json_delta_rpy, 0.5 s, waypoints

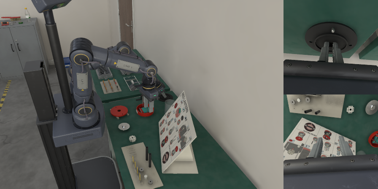R 380 -328 312, 0 0 -100, -19 98 0, 40. L 697 167 20, 50 0 -86, -1 100 -1, 9. Base. Camera 59 -1211 983, 26 81 -53, 95 -31 -1

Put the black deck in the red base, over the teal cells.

{"left": {"position": {"x": -70.3, "y": -51.4, "z": 113.4}, "rotation": {"roll": 0.1, "pitch": 0.0, "yaw": 0.0}, "grip": 0.00}}
